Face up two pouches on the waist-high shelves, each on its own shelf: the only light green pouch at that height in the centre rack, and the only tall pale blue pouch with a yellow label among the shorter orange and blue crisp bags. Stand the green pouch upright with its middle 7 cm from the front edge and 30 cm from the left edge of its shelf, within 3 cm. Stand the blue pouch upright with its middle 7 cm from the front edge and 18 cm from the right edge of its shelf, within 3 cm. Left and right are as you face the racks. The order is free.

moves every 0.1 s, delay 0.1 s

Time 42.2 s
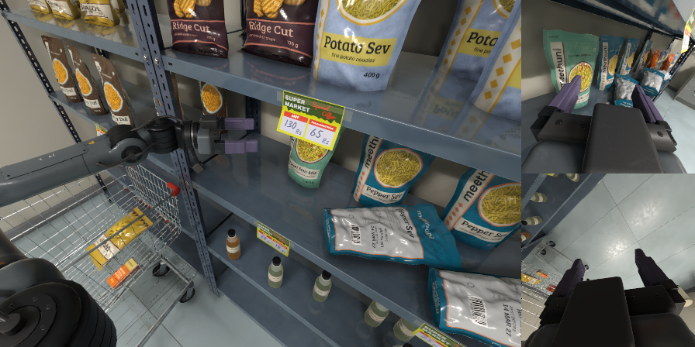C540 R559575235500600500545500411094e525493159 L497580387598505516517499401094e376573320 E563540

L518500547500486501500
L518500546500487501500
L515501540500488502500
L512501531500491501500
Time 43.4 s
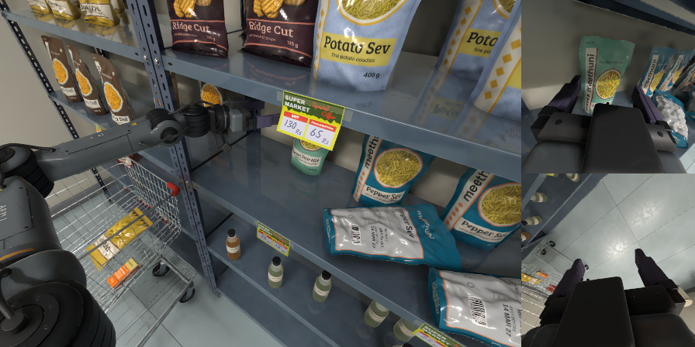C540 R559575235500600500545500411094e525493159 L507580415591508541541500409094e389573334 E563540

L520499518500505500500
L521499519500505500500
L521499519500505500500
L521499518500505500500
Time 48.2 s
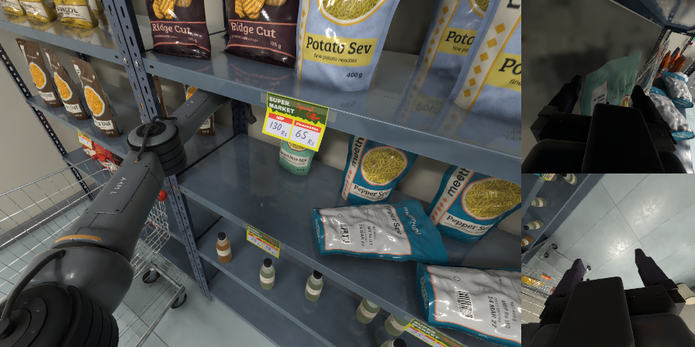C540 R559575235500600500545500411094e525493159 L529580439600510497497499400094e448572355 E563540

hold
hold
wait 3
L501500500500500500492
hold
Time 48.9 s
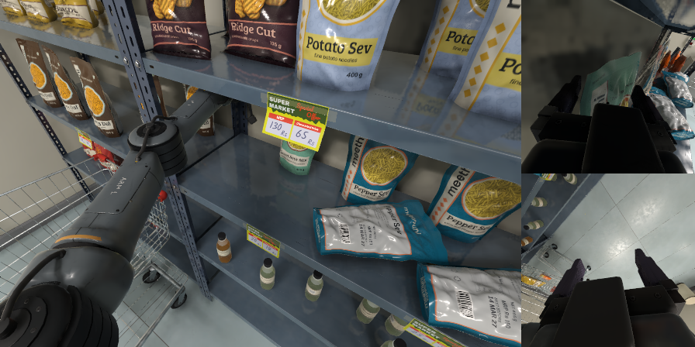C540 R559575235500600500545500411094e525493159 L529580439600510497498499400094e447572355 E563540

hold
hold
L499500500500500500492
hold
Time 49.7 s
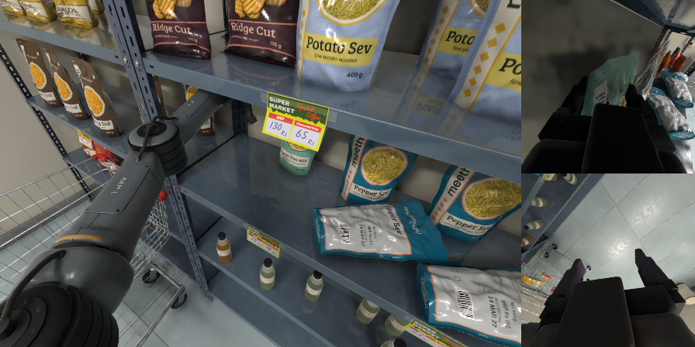C540 R559575235500600500545500411094e525493159 L529580439600510497498499400064e447572355 E563540

L500500500500500500492
hold
L500500500500500500492
hold
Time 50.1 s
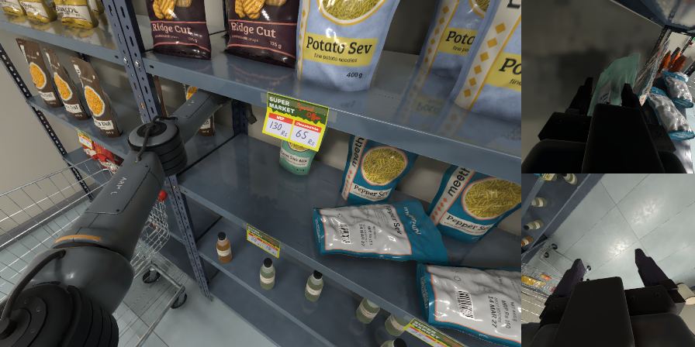C540 R559575235500600500545500411094e525493159 L529580439600510497498499400048e447572355 E563540

L500500500500500500492
hold
L500500500500500500492
hold
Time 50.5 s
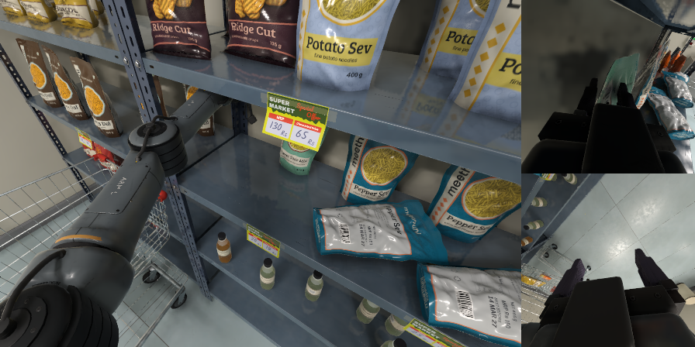C540 R559575235500600500545500411094e525493159 L529580439600510497498499400030e447572355 E563540

L500500500500500500492
hold
L501500500500500500492
hold
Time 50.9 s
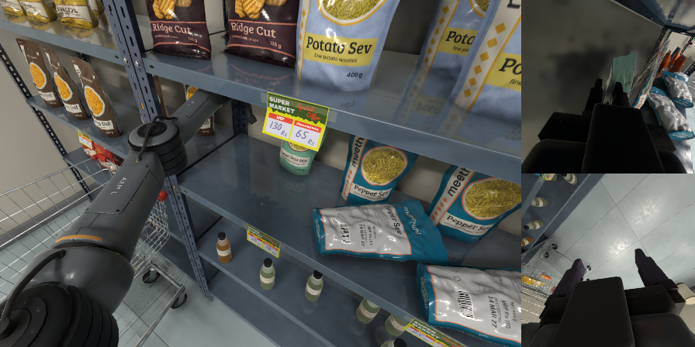C540 R559575235500600500545500411094e525493159 L529580439600510497498499400016e448572355 E563540

L500500500500500500494
hold
L500500500500500500497
hold
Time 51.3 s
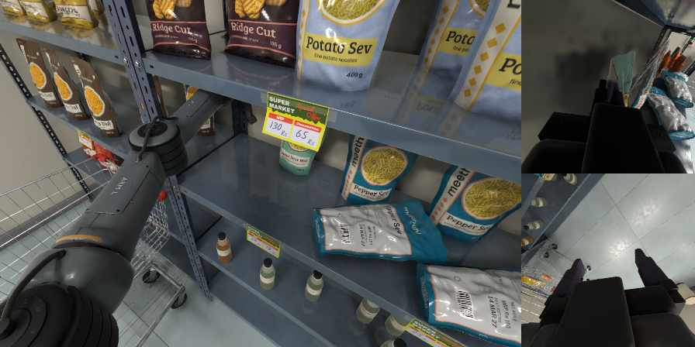C540 R559575235500600500545500411094e525493159 L529580439599510497497499400006e448572355 E563540

L500500500500500500497
hold
L499496499500499499500
L498488497501499497500
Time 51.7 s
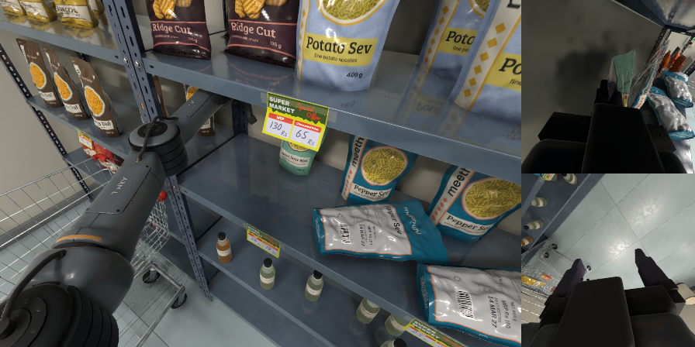C540 R559575235500600500545500411094e525493159 L530580439600509497497499400006e448572355 E563540

L496482495501500495500
L495476494502500493500
L493475491502500492500
L490476485502501492500
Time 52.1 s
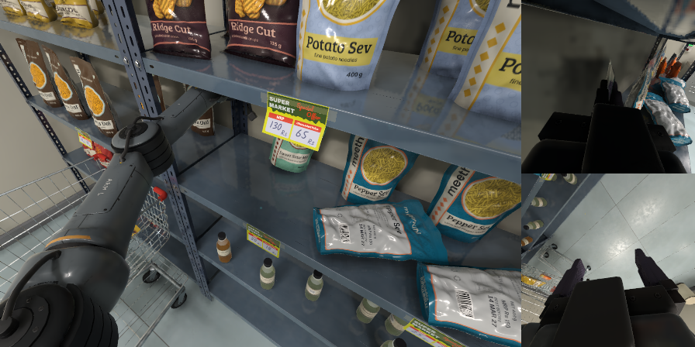C540 R559575235500600500545500411094e525493159 L527571435600500498498501400006e436573354 E563540

L485482478501502494500
L482490472501503497500
L480496468501504499500
L481497466501505499500
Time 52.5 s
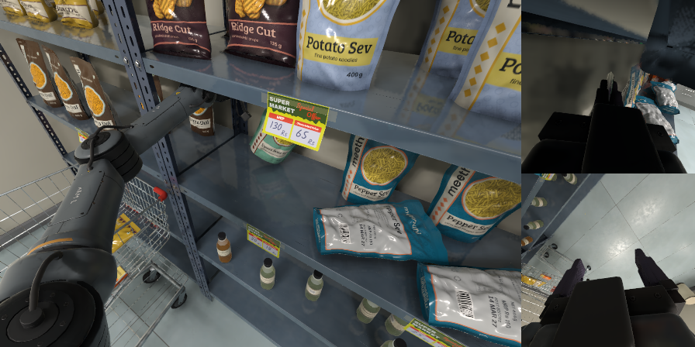C540 R559575235500600500545500411094e525493159 L520566424600495495495503400006e417576350 E563540

L481498465501505499500
L482499465500506499500
L483499464500508499500e475495487
L484499464501510499500e480499490
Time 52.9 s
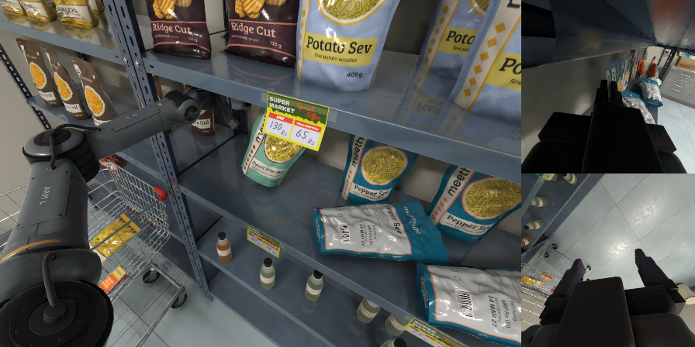C540 R559575235500600500545500411094e525493159 L513566409599495488488503401006e406571345 E563540

L485499464501511499500e484497490
L485500464501511500500
L486499467501509500500
L487499473501507499500
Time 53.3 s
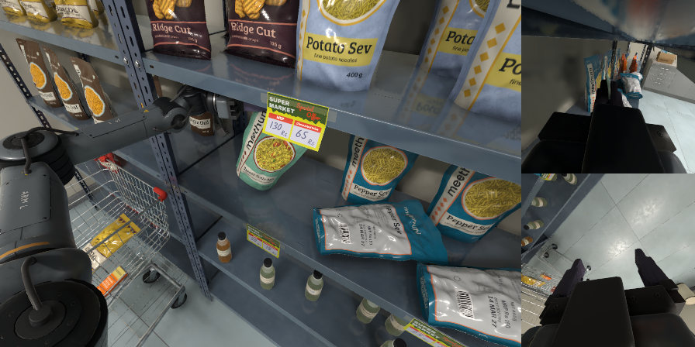C540 R559575235500600500545500411094e525493159 L506566393596495473473505404006e397569340 E563540

L488500479501506499500
L489500483501505500500
L490499485501504500500
L491499488500503499500
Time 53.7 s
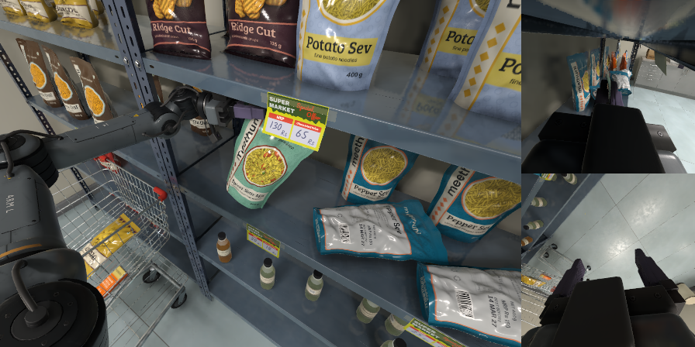C540 R559575235500600500545500411094e525493159 L500566383593495465465507407006e391568335 E563540

L494499492500502499500
L498499497
hold
hold
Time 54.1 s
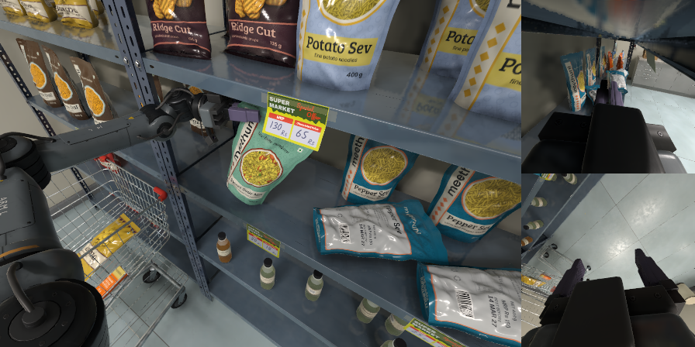C540 R559575235500600500545500411094e525493159 L499566381593494463463507407006e389568334 E563540

L500499500
hold
hold
hold
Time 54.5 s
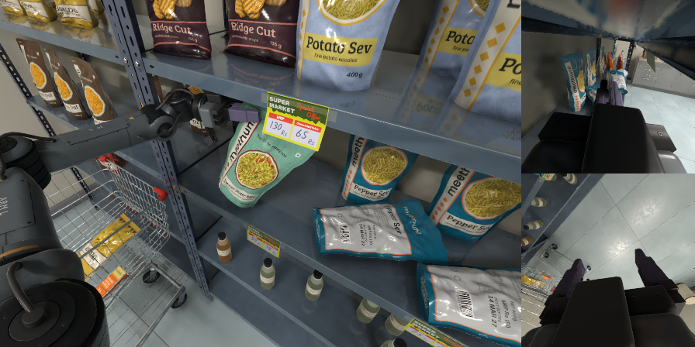C540 R559575235500600500545500411094e525493159 L499566380593494463463507407006e389568334 E563540

hold
hold
hold
hold
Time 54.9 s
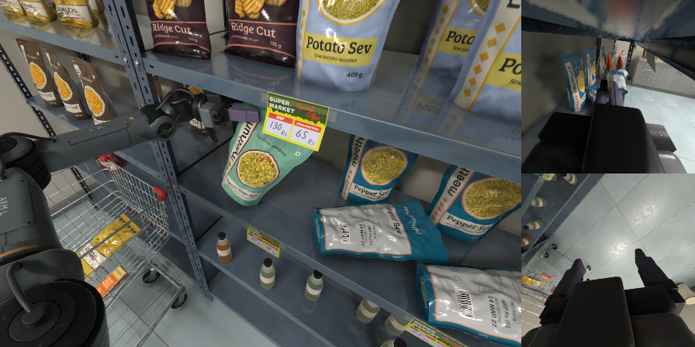C540 R559575235500600500545500411094e525493159 L499566380593494463463507407006e389568334 E563540

hold
hold
hold
hold
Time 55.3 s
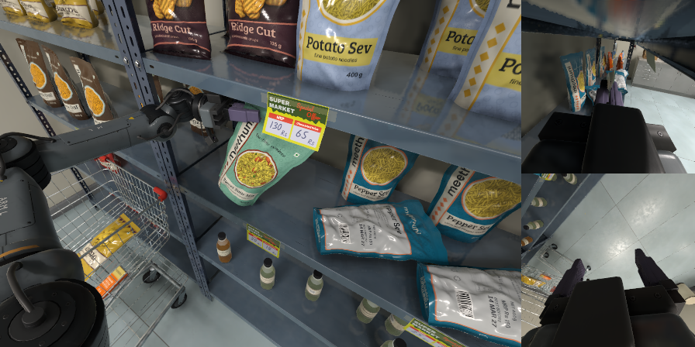C540 R559575235500600500545500411094e525493159 L499566380593494463463507407006e389568334 E563540

hold
hold
hold
hold
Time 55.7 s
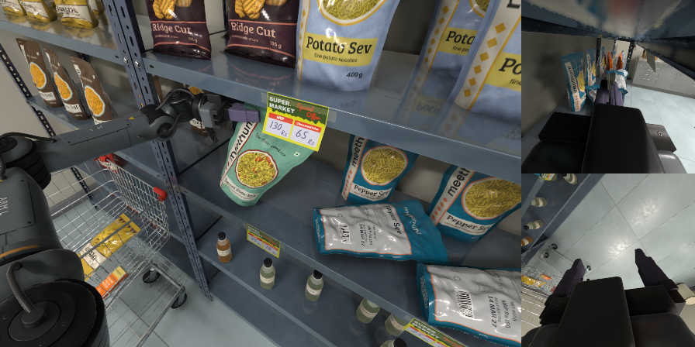C540 R559575235500600500545500411094e525493159 L499566380593494463463507407006e389568334 E563540

hold
hold
hold
hold
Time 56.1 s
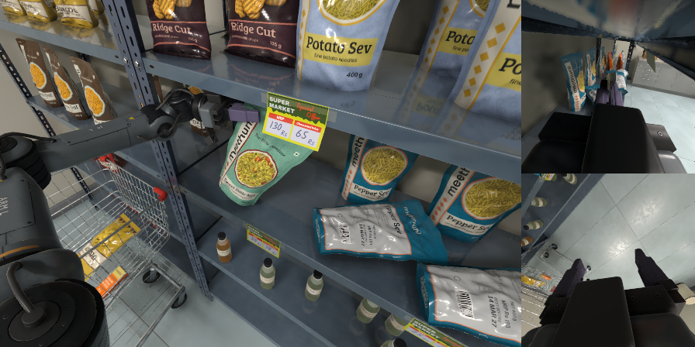C540 R559575235500600500545500411094e525493159 L499566380593494463463507407006e389568334 E563540

hold
hold
hold
hold
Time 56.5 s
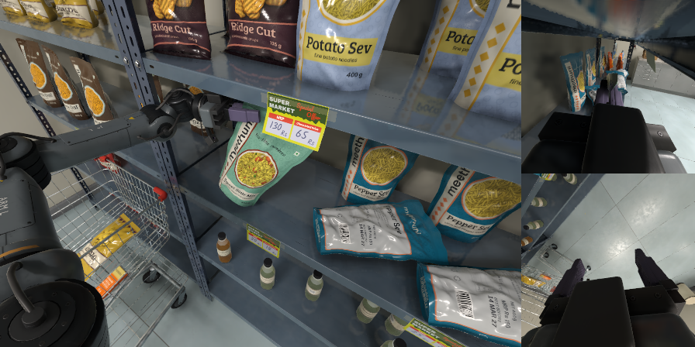C540 R559575235500600500545500411094e525493159 L499566380593494463463507407006e389568334 E563540

hold
hold
hold
hold
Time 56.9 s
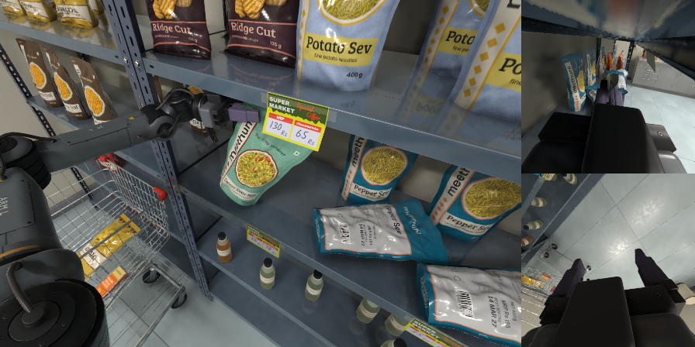C540 R559575235500600500545500411094e525493159 L499566380593494463463507407006e389568334 E563540

hold
hold
hold
hold
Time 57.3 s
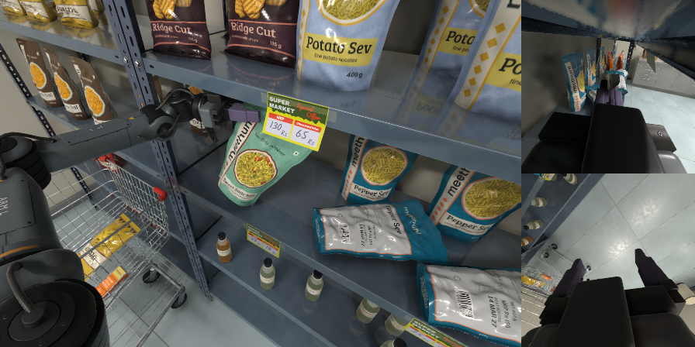C540 R559575235500600500545500411094e525493159 L499566380593494463463507407006e389568334 E563540

hold
hold
L505499497500501501500
L511499494500502501500
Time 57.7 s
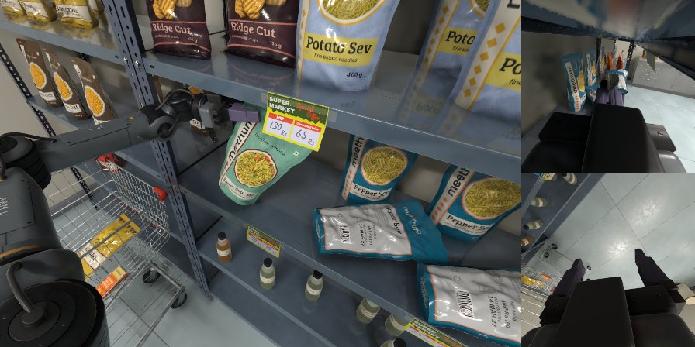C540 R559575235500600500545500411094e525493159 L499566380593494463463507407006e389568334 E563540

L515499492500502500500
L516500491500502500500
L514505492500502502500
L510509494499501503500
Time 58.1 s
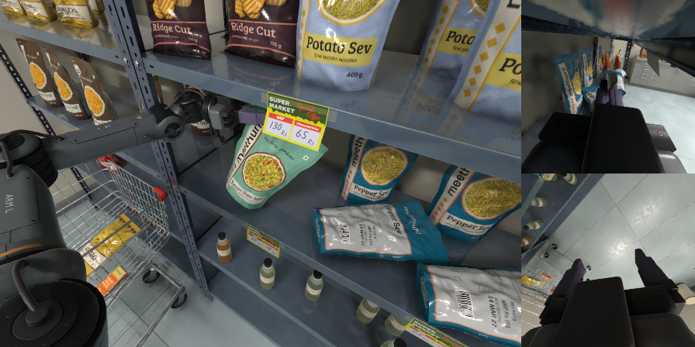C540 R559575235500600500545500411094e525493159 L506567377591495460460506409006e391568336 E563540

L501511500498499503500
L492511505498497503500
L486508509499496502500
L484506510500495501500
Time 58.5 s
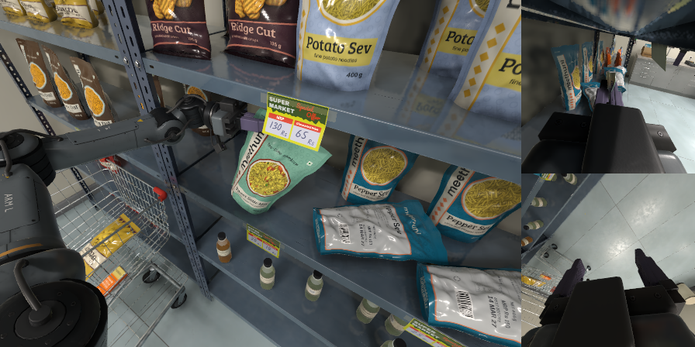C540 R559575235500600500545500411094e525493159 L504571378593498463463502407006e390567335 E563540

L483505511499494500500
L483504511499494500500
L484504511499495501500
L485504510499495501500
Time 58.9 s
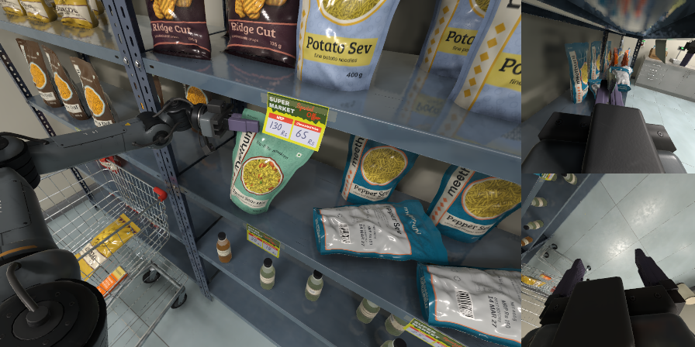C540 R559575235500600500545500411094e525493159 L497574382596498471471501404006e386566331 E563540

L486503509500494500500
L486504509500494501500
L486504509499494501500
L487504509499495501500
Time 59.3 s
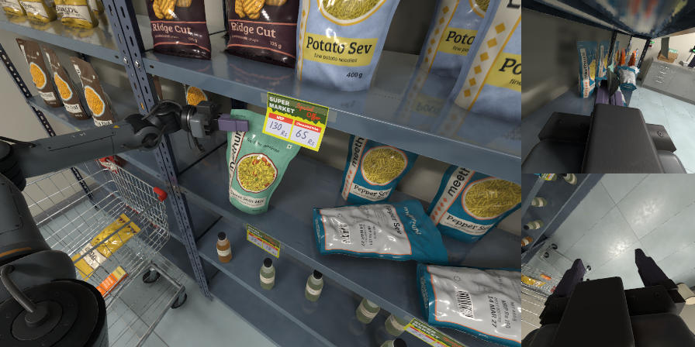C540 R559575235500600500545500411094e525493159 L491575386598498479479500402006e384565328 E563540

L489503508499496501500
L491502506500496500500
L494501504500497500500
L496501503
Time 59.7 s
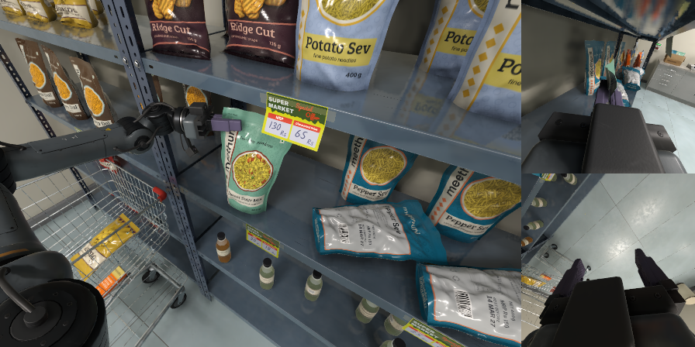C540 R559575235500600500545500411094e524493159 L487576389599498485485499401006e381565326 E563540

hold
hold
hold
hold
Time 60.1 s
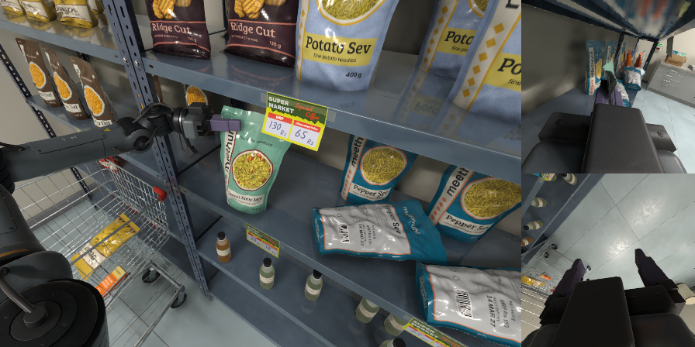C540 R559575235500600500545500411094e524493159 L487576389599498485485499401006e381565325 E563540

hold
hold
hold
hold
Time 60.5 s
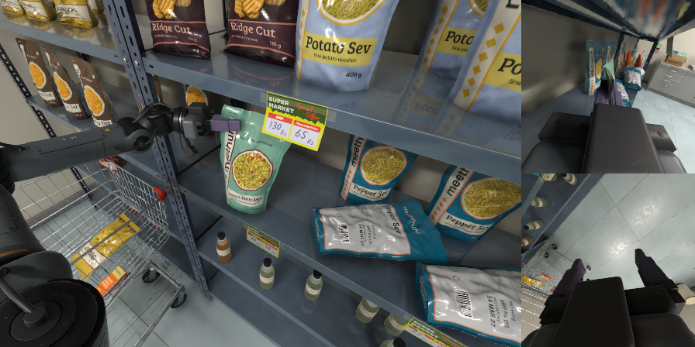C540 R559575235500600500545500411094e524493159 L487576389599498485485499401006e381565325 E563540

hold
hold
hold
hold
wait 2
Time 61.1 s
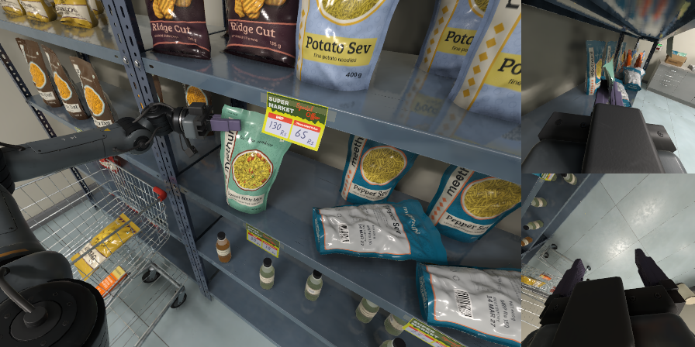C540 R559575235500600500545500411094e524493159 L487576389599498485485499401006e381565325 E563540

hold
hold
hold
hold
